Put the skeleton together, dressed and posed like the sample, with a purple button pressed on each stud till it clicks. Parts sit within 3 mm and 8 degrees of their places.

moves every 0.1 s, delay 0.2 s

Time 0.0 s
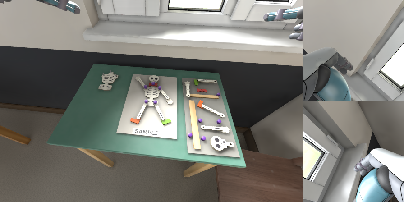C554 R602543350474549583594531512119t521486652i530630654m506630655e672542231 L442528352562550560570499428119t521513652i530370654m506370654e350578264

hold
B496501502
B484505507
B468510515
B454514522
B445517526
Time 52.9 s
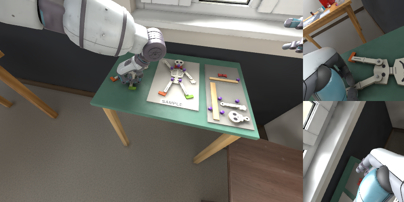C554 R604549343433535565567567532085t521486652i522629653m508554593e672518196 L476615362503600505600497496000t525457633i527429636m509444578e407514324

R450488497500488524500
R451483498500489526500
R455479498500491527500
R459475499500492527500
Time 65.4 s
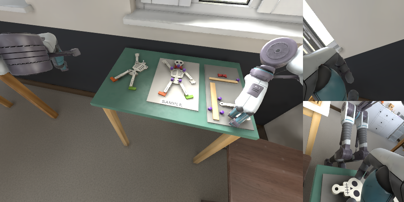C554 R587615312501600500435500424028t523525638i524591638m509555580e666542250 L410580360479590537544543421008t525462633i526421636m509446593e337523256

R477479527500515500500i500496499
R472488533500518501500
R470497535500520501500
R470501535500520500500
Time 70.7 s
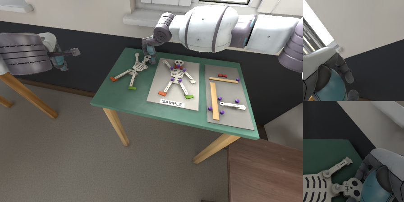C554 R498618412497600500457499590028t524525636i524592638m509556579e601540320 L410580360479590537544543421008t525462633i526421636m509446593e337523256

Rt500502499i501497499
Rt500501500i500499500
R500499500t500500501i500500501
R500497500t500500502i500501502
R500496500t500501500i500500501
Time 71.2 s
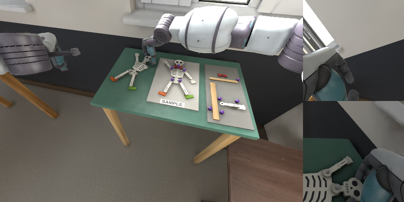C554 R498618412497600500457499590029t524525636i524592638m509556579e601540320 L410580360479590537544543421008t525462633i526421636m509446593e337523256

R500495500t500500501
R500494500t497498504i499501504
R500489500t497499504i499502505
R502483499501499500500t500499499i499501500m499499514
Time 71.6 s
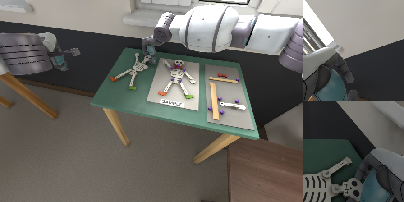C554 R498617412497600500457499590030t524524637i524593640m509556579e601540320 L410580360479590537544543421008t525462633i526421636m509446593e337523256

R513475495506496501500t502503496i500498497m499499512e523488490
R527472490511493502500t502500495i500502498m500500512e540488481
R539477485515491503500t501500496i501499495e554495471
R544486483517489502500t500499500i500501500m500500501e556503466
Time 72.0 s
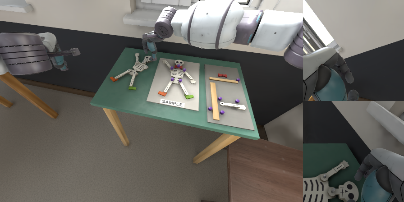C554 R499612412497600501456498590031t522523640i523594642m509554585e605537318 L410580360479590537544543421008t525462633i526421636m509446593e337523256

R547495481517488500500t500499499i500500498m500500501e555507462
R549497482516488498500t500499501i500500499e553505459
R552497481514488496500t500502500i500497498m500500498e548499459
R554498480511487494500t500499500i500501500m499500500e543491460
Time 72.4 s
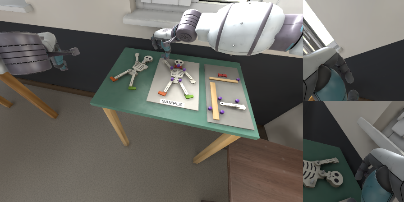C554 R516603406493597525443476579031t524523636i524594639m509555593e626536305 L410580360480590537544543421008t525462633i526421636m509446593e336523256

R554498481507487492500t500502499i500498500m500500499e536478463
R555499482504487491500t500500498i500500498m500500501e528468467
R553499483501488491500t500501500i500498499m501500500e521461472
R552500484499488491500t500499499i500501499m500500501e517460474 Le500500499
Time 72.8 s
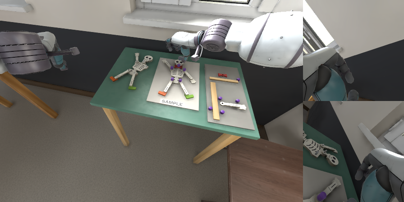C554 R537602399495592540429469563030t524523636i524593638m508554592e643533289 L410579360480590537544543421008t525462633i526421636m509446593e336523256

R548503485497489492500e513469479
R544500489496491493500i500501499e513489480
R542503488494491493500e515511479 Le501498500
R546503488491489493500
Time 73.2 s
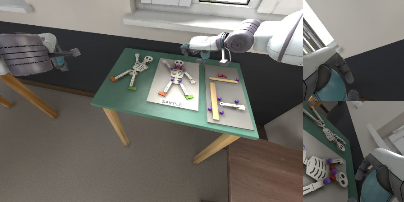C554 R558602393499591541416477550029t523524634i524593636m509554593e651521278 L410580360480590537544543421008t525462633i526421636m509446593e337524256

R550503487487488493500
R550505487484488495500
R547506488482488497500e500508501
R545508490481488500500e495505509
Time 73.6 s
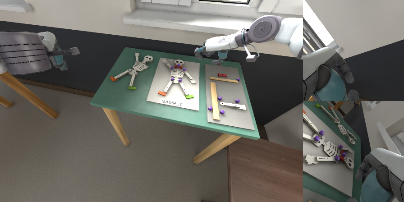C554 R576603387503595531408490539030t523523634i524593636m508554593e657525270 L410579360480590537544543421008t525462633i526421636m509446593e337522256

R541511491482489501500e492504514
R531516493486492502500
R521520495490494501500
R510514498494497500500
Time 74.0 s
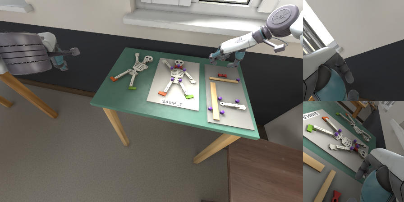C554 R594606381501600509403499525030t524523634i524593636m508554593e657528271 L410580360479590537544543421008t525462633i526421636m509446593e337522256

R503506500
hold
hold
R499500499
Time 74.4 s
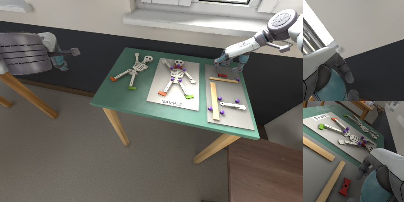C554 R600612380500600500402500520030t524523634i524593636m508554593e655531274 L410580360479590537544543421008t525462633i526421636m509446593e337522256

R496504494
R493507489501500499500
R493510489
R496510494t500501499i500499499
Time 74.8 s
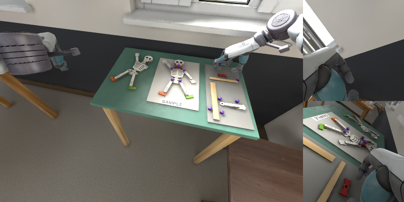C554 R599612379500600500402500520030t524523634i524593636m508554593e655531274 L410580360479590537544543421008t525462633i526421636m509446593e337522256

R499511498t500502500i500498500m500500499
R500511500t500501499m500500499
R500507500t500501500i500498500
Rt501500500i500500499m500500501
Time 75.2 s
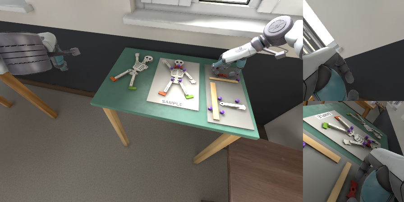C554 R597616376501600501402501520029t524524634i524592635m508555593e656532272 L410580360479590537544543421008t525462633i526421636m509446593e337522256

Ri500501500m500500501
R500501500t500502500i500497500
Rt500505500i500496501
Rt500505500
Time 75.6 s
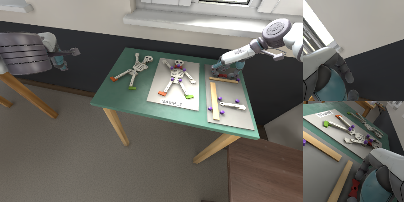C554 R597618376501600501402501520027t524525634i525591634m508554593e656533272 L410580360479590537544543421008t525462633i526421636m509446593e337522256

Rt500505500i500495501
Ri501495500
Rt500498500i500499500
Rt500500499i500498499m500500498
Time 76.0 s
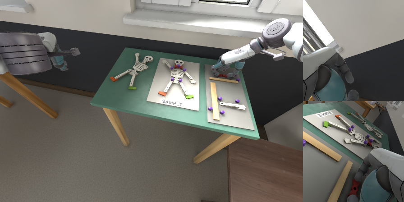C554 R597618376501600501402501520021t524530634i525587635m508555593e656533272 L410580360479590537544543421008t525462633i526421636m509446593e337522256

Rt500501499m500499496
Rt501504499i501497499
Rm500500496
Ri500496499m500500496
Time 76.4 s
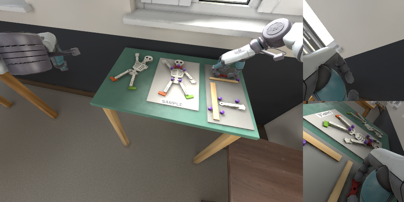C554 R597618376501600501402501520021t524529633i525586635m508554591e656533272 L410580360479590537544543421008t525462633i526421636m509446593e337522256

Ri500496499m500500496
Rt500503499m500500496
hold
R500498500m500500496
